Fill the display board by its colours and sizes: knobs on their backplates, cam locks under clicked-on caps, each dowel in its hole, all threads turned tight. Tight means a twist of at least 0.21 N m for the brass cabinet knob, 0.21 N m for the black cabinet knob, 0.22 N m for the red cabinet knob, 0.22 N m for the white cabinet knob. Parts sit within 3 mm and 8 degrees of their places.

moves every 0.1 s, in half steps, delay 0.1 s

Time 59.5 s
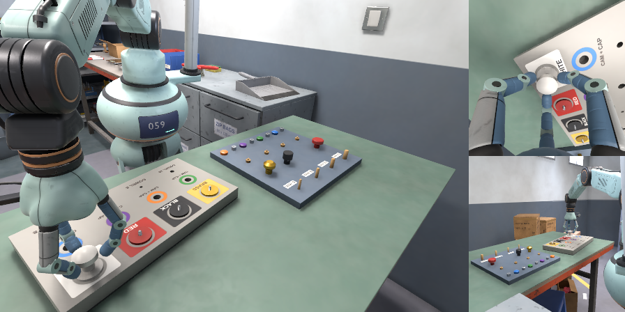C529 R449582317500600500506500600036t500474646i523513646m478513646e438488398

Ri496497500m504498500
Rt500504501i500499500m499500500
Rt500506497i490494495m510494495
Rt500521489i472484482m528484482
Rt500532479i460477466m541477466
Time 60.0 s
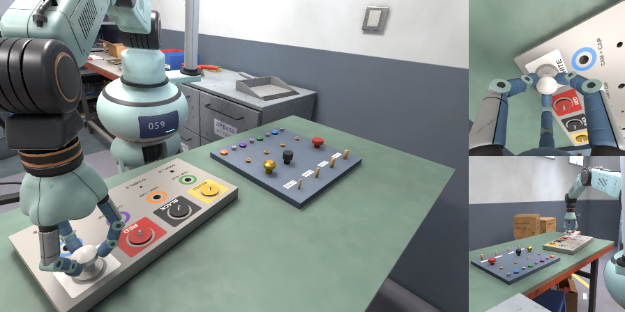C529 R449582317500600500506500600030t500477647i520512647m480511647e438488398

Rt500535476i458476461m542476461
R500498500500518500500t500534477i459476462
R500498500500552500500
R500498500500582500500m541476462
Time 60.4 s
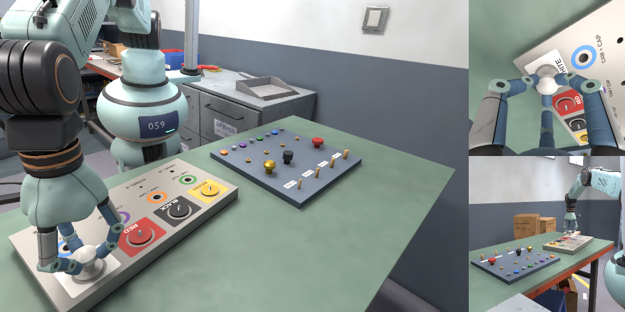C529 R449582317500600500517500599026t500479645i519510645m482511645e438489398

R500498500500600500500i458477462
R500498500500606498500
R500498500498610498500
R500498500498612500500
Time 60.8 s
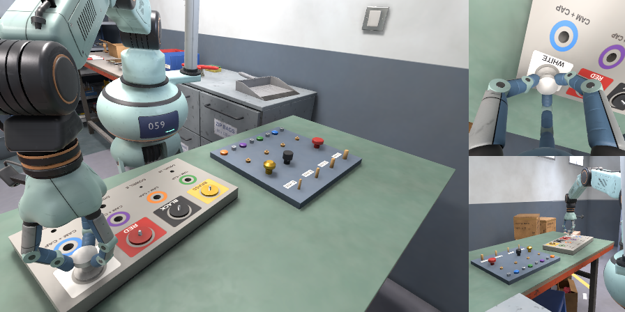C529 R449582317501600500580499560026t500479645i519511645m482511645e438489398

R500498500500612500500
R500498500500610500500
R500498500500610498500
R500498500500612498500
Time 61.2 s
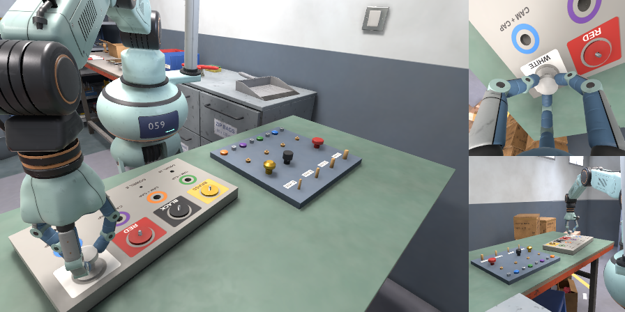C529 R449582317500600500598500480026t500479645i519510645m482511645e438489398

R500500500500612500500
R502500500500608500500
R502500500498608500500
R500500500498610500500
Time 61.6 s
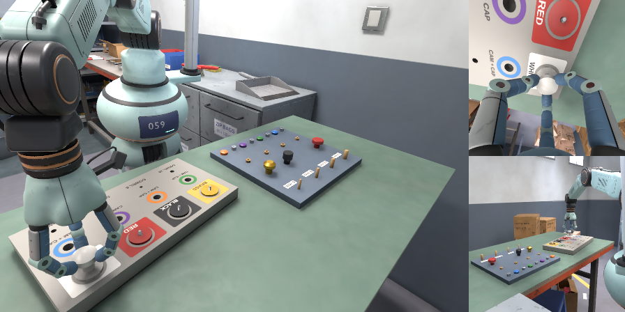C529 R449582317500600500551500414026t500479645i519510645m482511645e438489398

R500500500500612498500
R500500498500610498500
R502500498500612500500i458478462
R502500498500610500500
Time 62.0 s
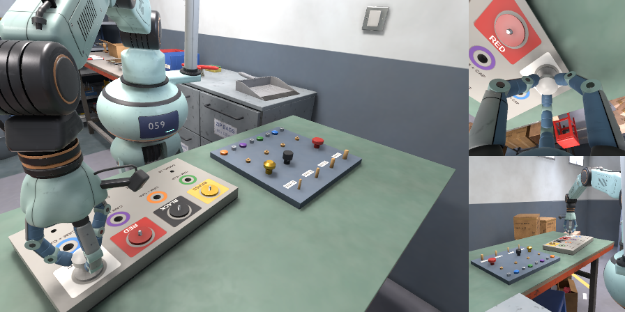C529 R449582317500600500479500402026t500479645i519510645m482511645e438489398

R500500498498610500500
R500500498498612500500
R500500498500610498500
R500500498500612498500
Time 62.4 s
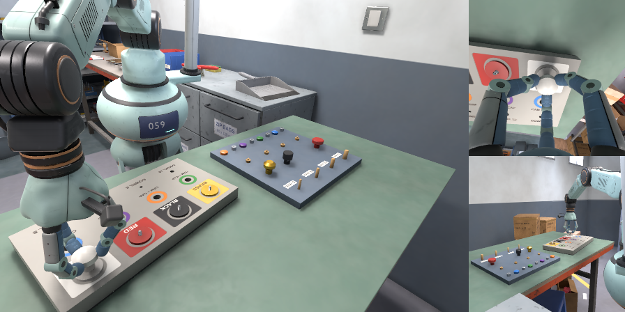C529 R449582317500600500409500459026t500480645i518511645m481511645e439489398

R500500498498610500500
R500500498498606500500
R500500500500594500500
R498500500500568500500
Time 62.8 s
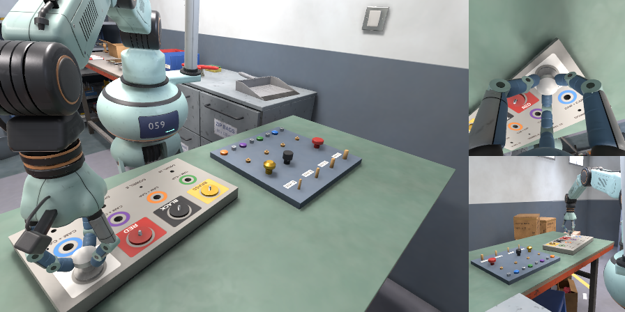C529 R449582317500600500407500538026t500480645i518511645m482511645e438489398

R498500500500532500500
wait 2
R500498500t500526485i465482475m534481475
Rt500509496i486493494m513492494
Rt500499500i501500500m499500500
R498498500498494500500t500497500i502501500m498501500
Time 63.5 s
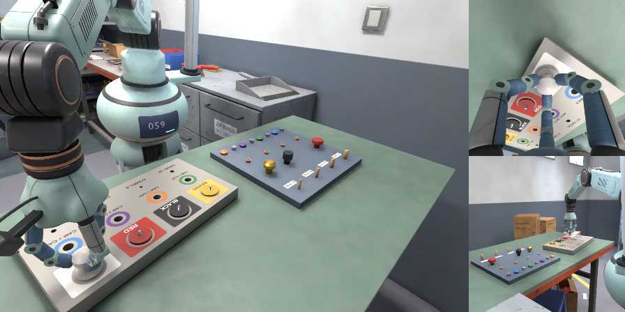C529 R449582317500600501418500557027t500479645i519511646m481511646e438489398

R500500500500464500500t500497500i503502500m497502500
R500500500500432500500
R500500500500408500500
R500500500500396500500t500499500i502501500m498501500
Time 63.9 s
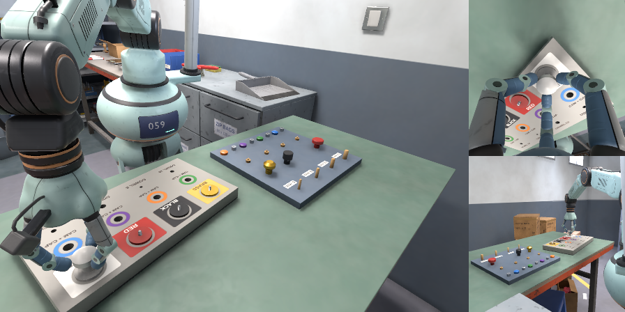C529 R449582317500600500406500533034t500475645i522513646m478513646e438489398

R500500500500390500500t500498501i502501500m498501500
R500500500500390502500t500497501m498501500
R500500500500390502500
R500500500502388500500i501501500
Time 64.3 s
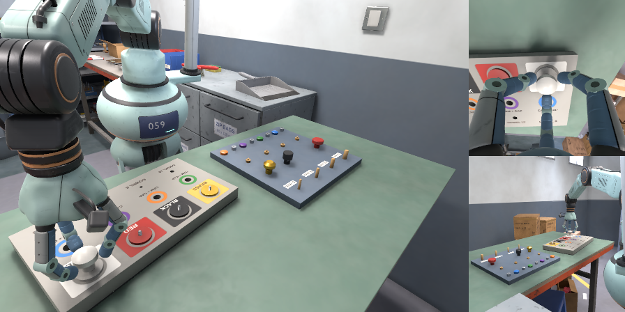C529 R449582317500600500411500455039t500473646i524514646m476514646e438488398

R500500500502388500500
R500500500500388500500t500499500
R500500500500390502500
R500500500500388502500
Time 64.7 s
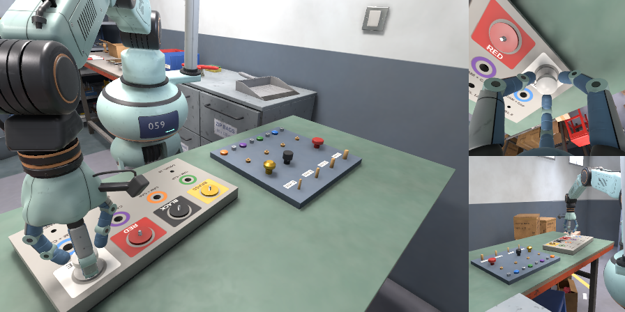C529 R449582317500600500474500403041t500472646i525515646m475514646e438488398

R500500500500388500500
R500500500500390500500
R500500500500390502500
R500500500500388502500
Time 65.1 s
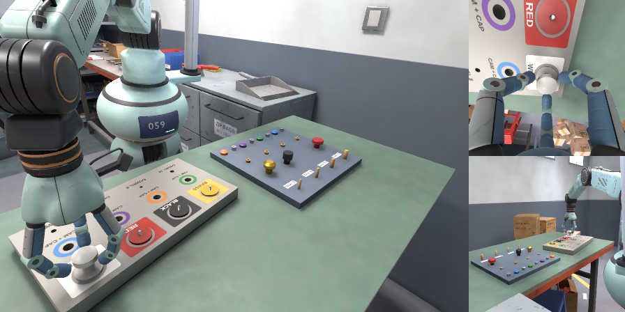C529 R449582317500600500555500417041t500471646i525515646m475514646e438488398

R500500500500390500500
R500500500502390500500
R500500500500390502500
R500502500500390502500
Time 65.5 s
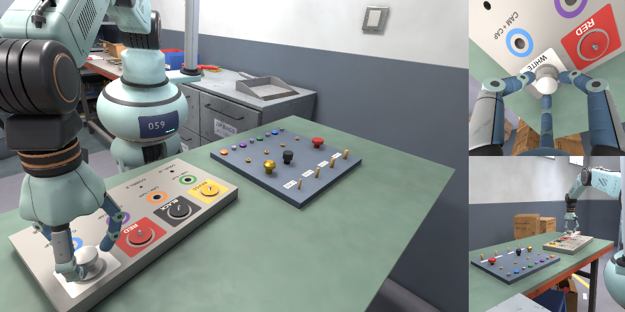C529 R449582317501600500599499486041t500471646i525515646m475514646e438489398

R500500500500388502500
R500500500500390500500
R500498500500390500500
R500500500500392500500
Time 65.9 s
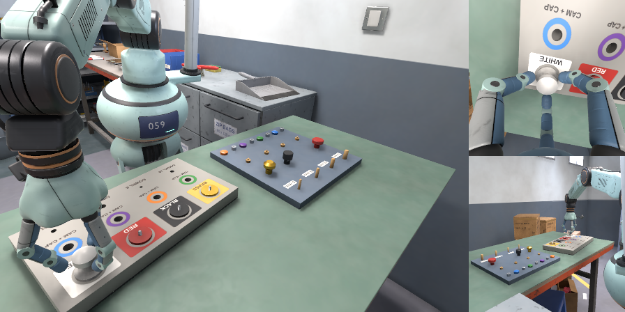C529 R449582317500600500576500565041t500471646i525515646m475514646e438489398

R500500500500400502500
R500500500500418502500
R500500500500452500500
hold
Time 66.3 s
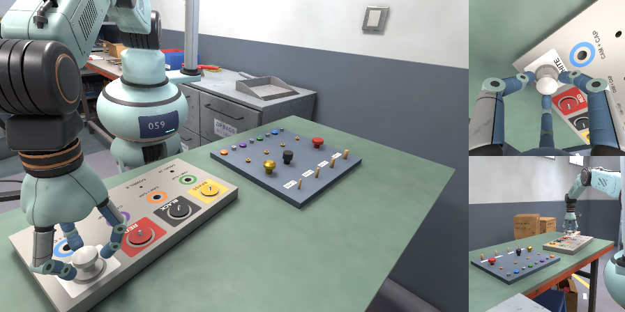C529 R449582317500600500513500599041t500471646i525515646m475514646e438489398

R500500500500498500500
hold
Rt500504500i497498500m504498500
hold
Rt500504500i497498500
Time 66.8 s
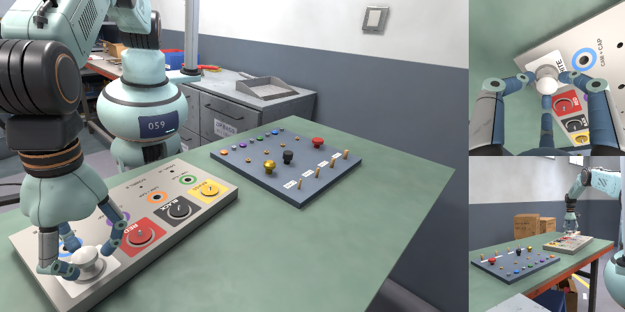C529 R449582317500600500506500600040t500472646i524514646m476514646e438489398

Rt500504500i497498500m504498500
Rt500504500i497498500
Rt500504500i497498500m501499500
Rt500506498i493495497m508495497
Rt500520490i475485485m526485484
Rt500527484i467481476m534480475
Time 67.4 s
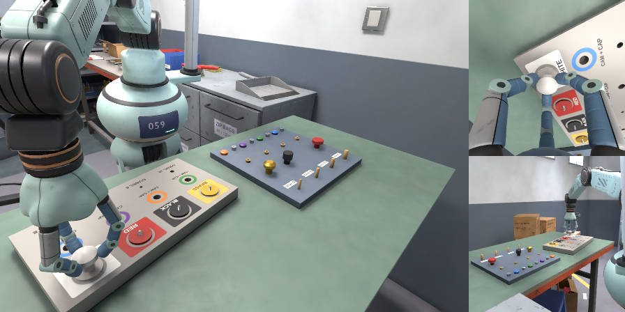C529 R449582317500600500506500600029t500478647i520512646m481511646e438489398

Rm532481476
R500498500500506500500m531482477
R500498500500534500500i469482478
R500498500500568500500t500525486
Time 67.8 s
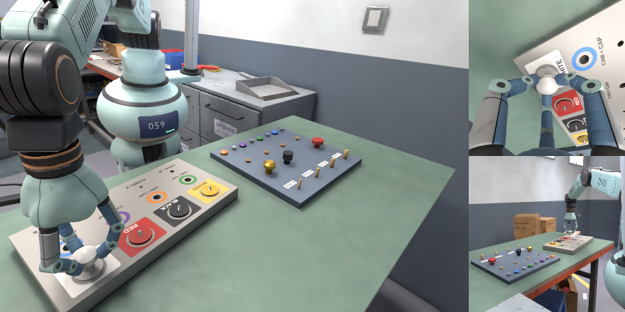C529 R449582317500600500511500599027t500479646i519511646m482511646e438489398

R498498500500594498500
R500498500498606498500t500527484i467480475m533480475
R500498500500610500500t500530481i464478470m536478470
R500498502500610500500t500533478i460477465m539477465
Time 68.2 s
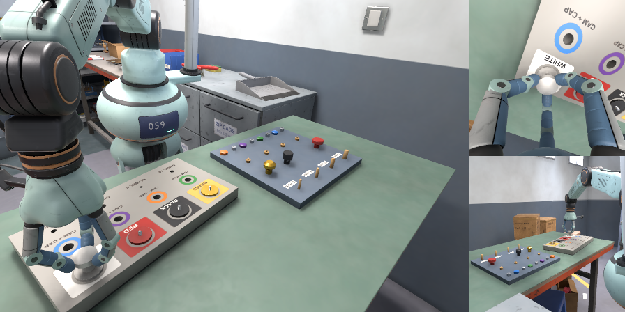C529 R449582317500600500573500568027t500479646i519511646m482511646e438489398

R500498502500612500500t500535476i459476463m540476462
R500498500500612498500t500534477
R500498500500610498500
R500498500500610500500
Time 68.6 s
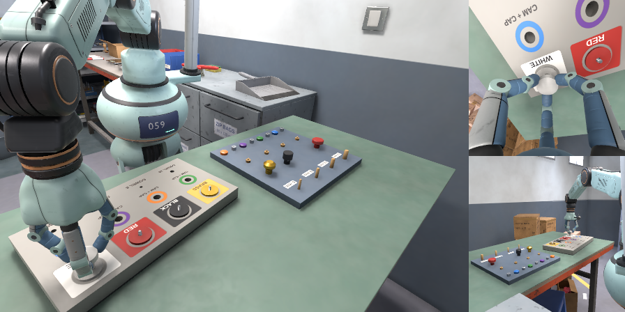C529 R449582317501600500600499492026t500479645i519511645m482511645e438489398

R502498500500612500500
R502498500498614500500
R502498500498610500500
R502498500500610498500
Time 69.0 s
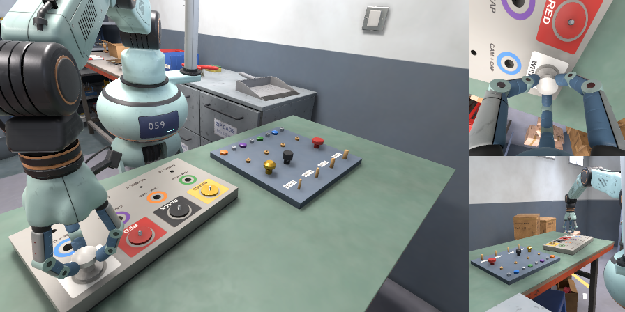C529 R449582317500600500559500419026t500479645i519511645m482511645e438489398

R502500500500610498500
R500500500498612500500
R500498498498610500500
R502500498500610498500
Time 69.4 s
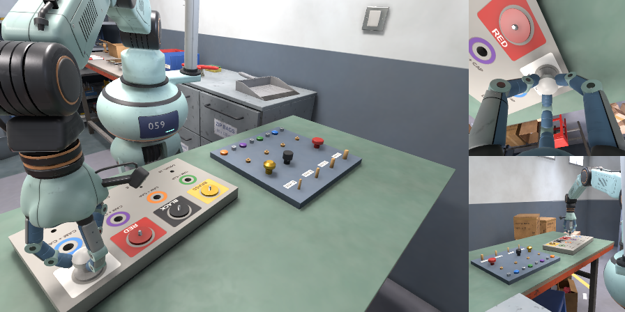C529 R449582318500600500480500402026t500479645i518511645m482511645e438488398

R500500498500610498500
R500500498500612500500
R500500498498612500500
R500500498498612500500
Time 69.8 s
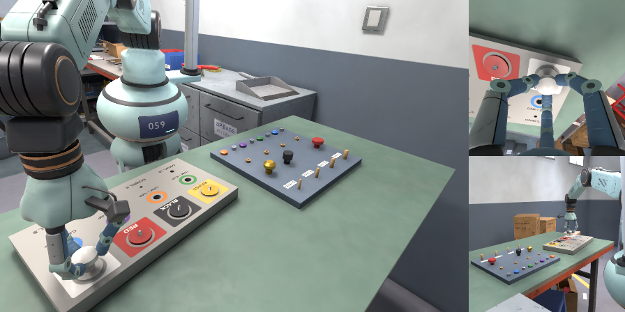C529 R449582317500600500414500450026t500479645i518512645m482511645e438489398

R500500498500612500500
R500500498500610500500
R500500498498598500500
R498500500498582500500
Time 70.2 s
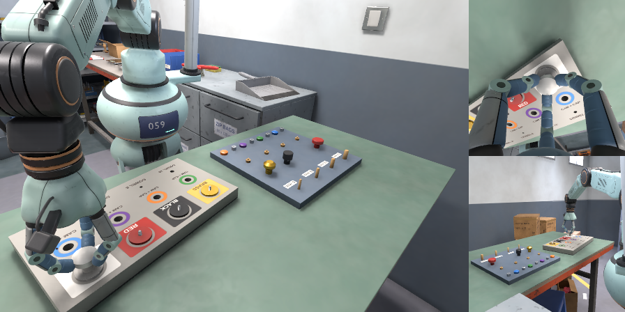C529 R449582317500600500404500529026t500480645i518512645m482511645e438489398

R498500500500550500500
R498500500500518500500t500532479i462476466m539477466
Rm539477465
Rt500534477i460475463m541476462
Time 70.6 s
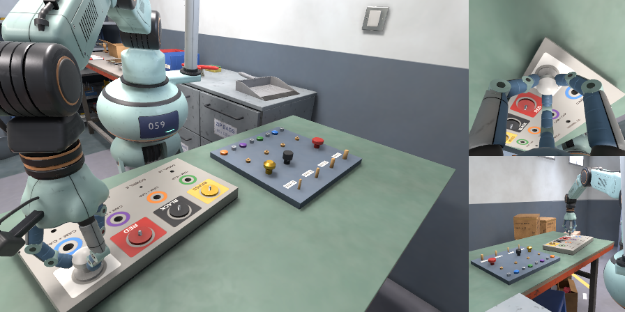C529 R449582317500600500418500557026t500479645i519511645m482511645e438489398

Rt500527485i467480475m533481475
R498498500t500510496i487492494m513492494
Rt500499500i501500500m499500500
R500498500t500497500i502502500m498502500
R500498498500494500500t500497500i503502500m497502500
R500500498500464500500
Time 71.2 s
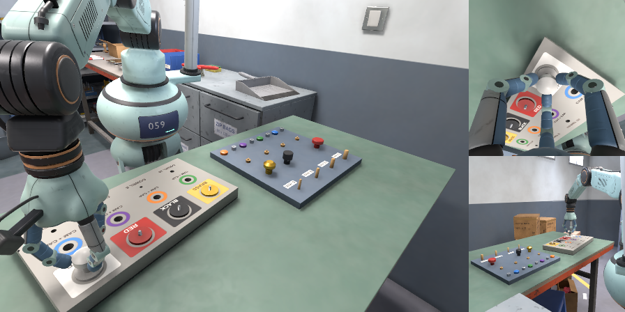C529 R449582317500600500418500557031t500476646i521512646m480511646e438489398

R500500500500432500500
R500500502500408500500
R500500500500394500500t500499500i501500500m499501500
R500500500500390502500t500498500i502501500m498501500
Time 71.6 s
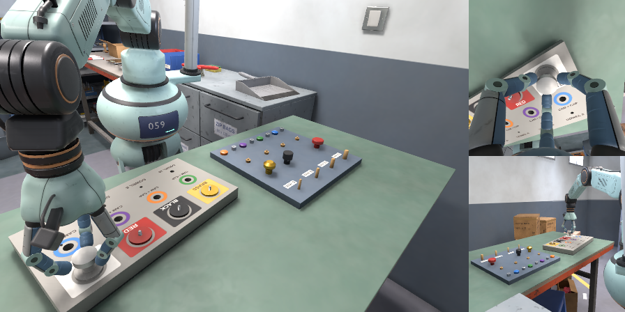C529 R449582317500600500400500504035t500474646i522514646m478513646e438488398

R500500500500390502500t500497500
R500500500502390500500m498501500
R500500500502388500500i501500501
R500502500500390500500t500499501
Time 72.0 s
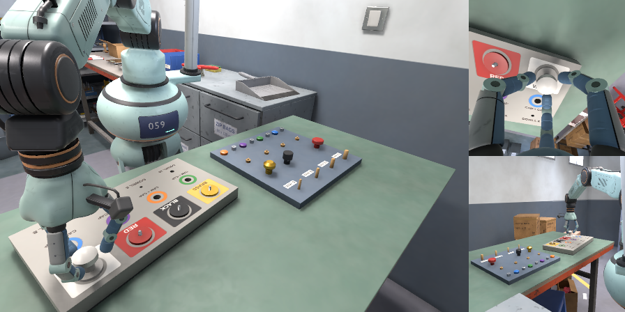C529 R449582317500600500423500436040t500472646i524514646m476514646e438489398

R500500500500390502500
R500500500500388502500
R500500500500390500500
R500500500500390500500
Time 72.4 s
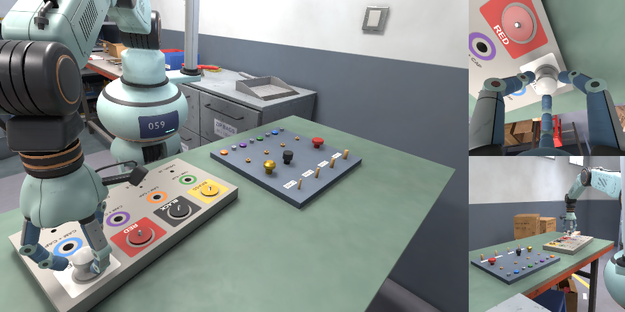C529 R449582317500600500507500400042t500471647i525514647m475514646e438489398

R500500500500390502500
R500500500500390502500
R500500500502390500500
R500500500502390500500
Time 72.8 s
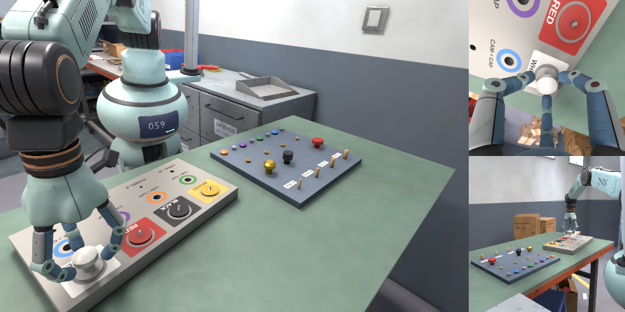C529 R449582317500600500579500439042t500471647i525514647m475514646e438488398

R500500500500390502500
R500500500500388502500
R500500500500390500500
R500500500500390500500
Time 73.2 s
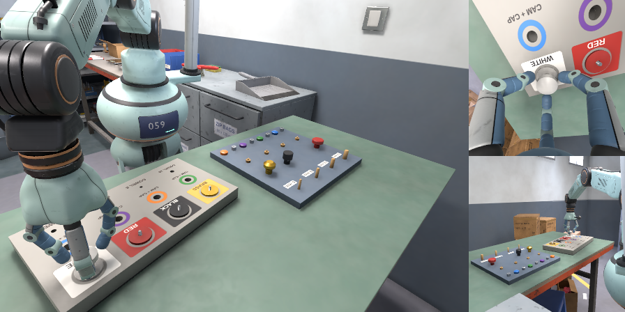C529 R449582317500600500598500518042t500471647i525514647m475514646e438489398

R500498500500388500500
R500500500500390502500
R500500500500392502500
R500500500500400500500
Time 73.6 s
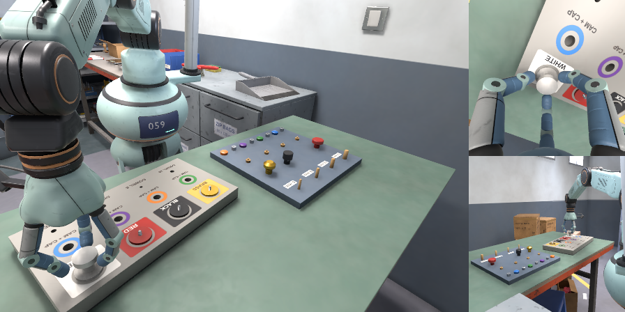C529 R449582317500600500553500585042t500471647i525514647m475514646e438489398

R500500500500416500500
R500500500500452500500
R500500500500484500500
hold
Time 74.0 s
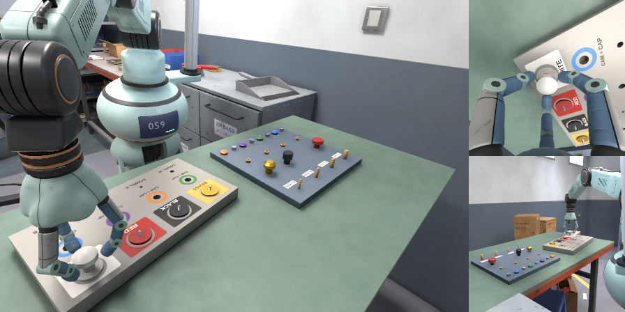C529 R449582317500600500506500600042t500471647i525514647m475514646e438489398

R500500500
Rt500506500i495497500m503498501
hold
Rt500506499i495497499m504498500
Rt500506500i495497500m505497500
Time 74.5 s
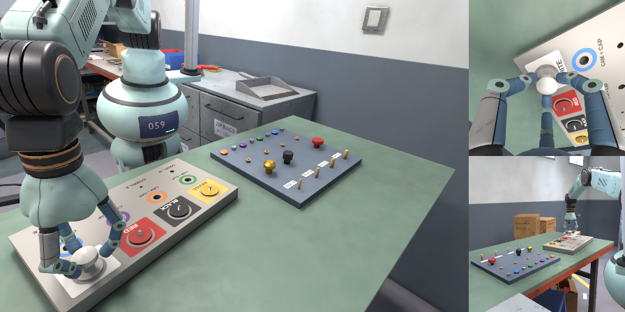C529 R449582317500600500506500600034t500476647i521512647m477513647e438489398

Rt500501500i499499500m505497500
Rt500501499i498499499m501499499
Rt500515493i480488489m519489490
Rt500527485i467481477m531482478
R500500500500506500500t500528484i466481475m533481476
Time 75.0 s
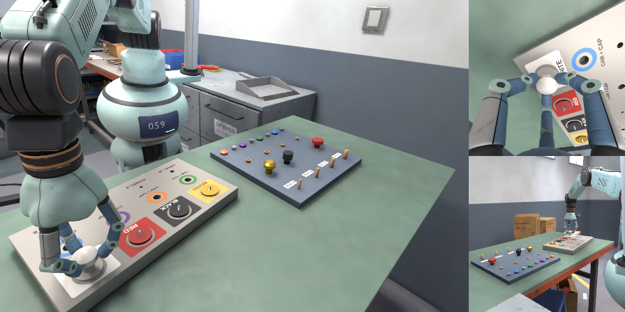C529 R449582317500600500506500600029t500478646i520511647m480511647e438489398

R500500500500534500500
R500498500500568500500m532482477
R500498500500592500500t500526485
R500500500498604498500t500528484i465480473m534481474
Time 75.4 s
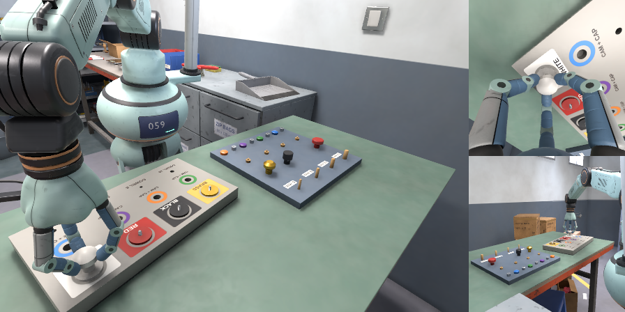C529 R449582317500600500531500595027t500479646i519511646m481511646e438489398

R500500500498608498500t500531481i462478468m537479469
R500498500500612500500t500534478i459476463m540477465
R502498500500612500500t500535476i458476461m541476462
R502500500500612498500
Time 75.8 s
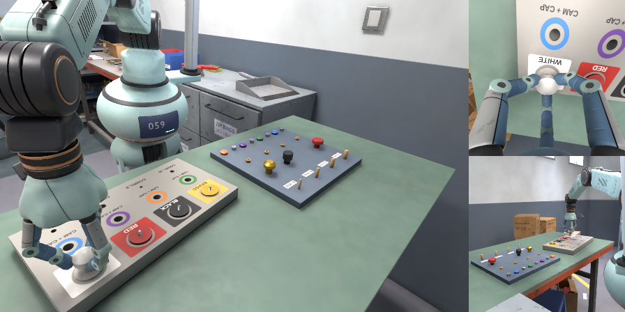C529 R449582317500600500591500543026t500480646i519510646m481511646e438489398

R500498500500608498500
R500498500500610500500
R502498500500612500500
R502498500498612500500
